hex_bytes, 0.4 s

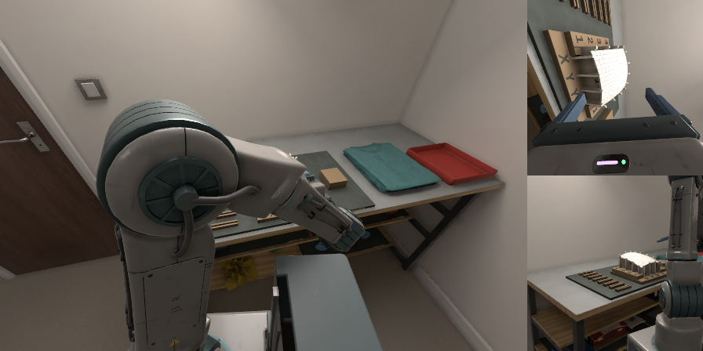R 107 425 451, -22 36 90, -8 -93 35, 110. Base. Head -93 39. Camera 591, 0 63 77, 100 0 0

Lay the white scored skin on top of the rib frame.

80180A7F48247F77F4000800800800800800
